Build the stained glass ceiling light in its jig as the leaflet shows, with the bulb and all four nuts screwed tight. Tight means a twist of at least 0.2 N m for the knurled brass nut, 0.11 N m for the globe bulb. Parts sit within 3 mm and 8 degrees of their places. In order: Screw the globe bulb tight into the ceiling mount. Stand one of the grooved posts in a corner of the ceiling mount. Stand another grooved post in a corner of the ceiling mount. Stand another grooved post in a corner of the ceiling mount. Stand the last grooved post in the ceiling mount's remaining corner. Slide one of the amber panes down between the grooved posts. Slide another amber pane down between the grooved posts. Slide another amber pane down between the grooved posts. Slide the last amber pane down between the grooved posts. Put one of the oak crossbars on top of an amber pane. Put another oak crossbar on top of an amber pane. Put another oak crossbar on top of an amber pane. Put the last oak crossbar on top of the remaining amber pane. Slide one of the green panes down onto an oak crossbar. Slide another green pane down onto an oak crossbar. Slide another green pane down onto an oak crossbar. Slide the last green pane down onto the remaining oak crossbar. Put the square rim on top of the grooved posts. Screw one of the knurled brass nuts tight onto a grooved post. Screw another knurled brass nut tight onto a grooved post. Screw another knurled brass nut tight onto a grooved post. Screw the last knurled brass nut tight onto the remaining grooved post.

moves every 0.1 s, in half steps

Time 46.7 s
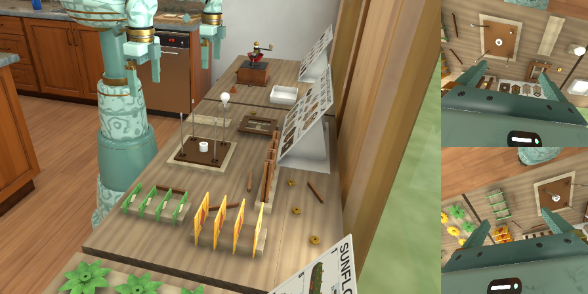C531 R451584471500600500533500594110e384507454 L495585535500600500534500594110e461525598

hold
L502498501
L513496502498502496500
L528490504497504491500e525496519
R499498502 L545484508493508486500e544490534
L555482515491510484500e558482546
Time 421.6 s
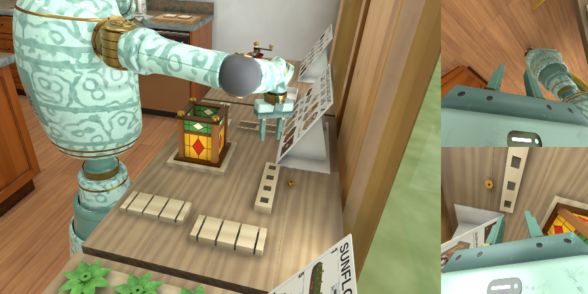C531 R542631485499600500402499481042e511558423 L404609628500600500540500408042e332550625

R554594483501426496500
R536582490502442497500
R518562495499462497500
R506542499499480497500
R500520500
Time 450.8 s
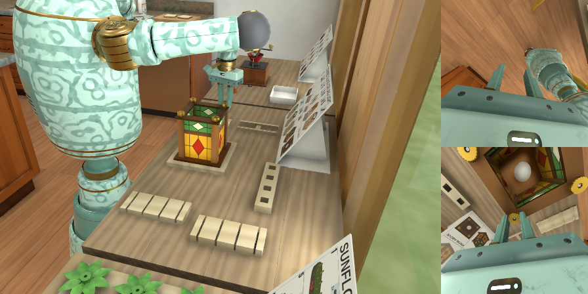C531 R507619525500600499422501563023e519541457 L404609628500600500540500408042e332550625

R500498500500586500500
R500498500500542500500
hold
hold
R500498500500504500500
hold
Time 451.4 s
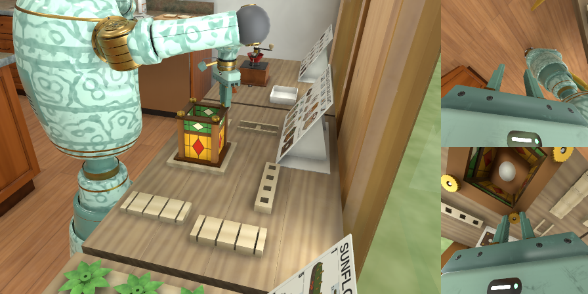C531 R507619525500600499452501588023e519538458 L404609628500600500540500408042e332550625

R500498500500504500519
hold
hold
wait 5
R498500499
hold
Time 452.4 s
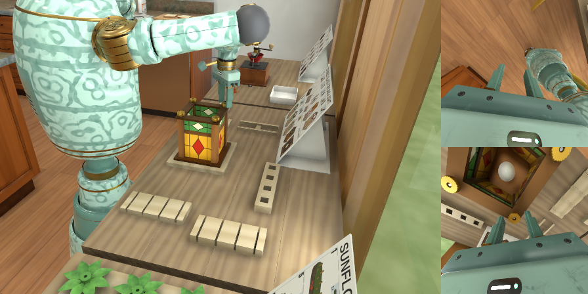C531 R507619525500600499453501588042e519538458 L404609628500600500540500408042e332550625

hold
R498486499
R499472494
R502464475
R507464450
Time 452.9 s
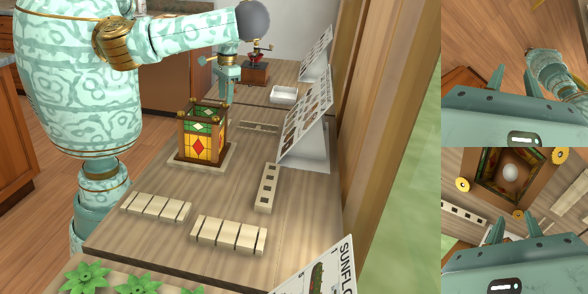C531 R508613521500600499453501588042e518535455 L404609628500600500540500408042e332550625

R511470418
R514478396
R516484386
R516492386500500500500
R516496390
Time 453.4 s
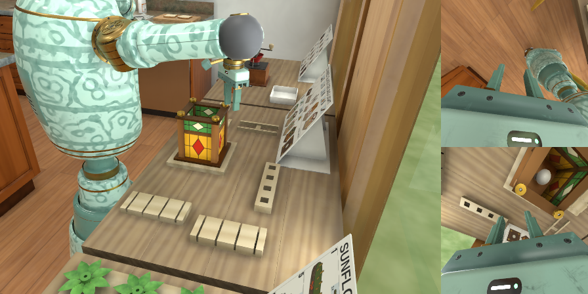C531 R512608493501600500453500588042e510538424 L404609628500600500540500408042e332550625

R514500401
R509504429
R506504456
R504504479
R502502494499500502500
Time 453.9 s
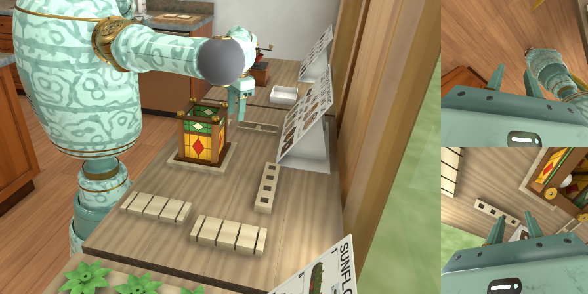C531 R514609479501600500453500588042e501545408 L404609628500600500540500409042e332550625

hold
hold
hold
hold
hold
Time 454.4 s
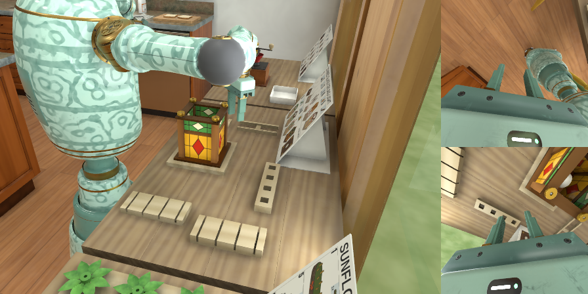C531 R514609479500600500453500588042e501545408 L404609628500600500540500408042e332550625

hold
hold
hold
hold
hold
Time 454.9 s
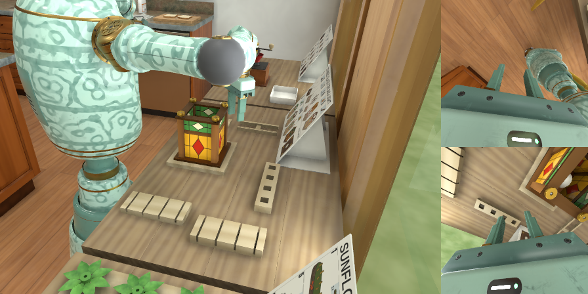C531 R514609479500600500453500588042e501545408 L404609628500600500540500408042e332550625

done
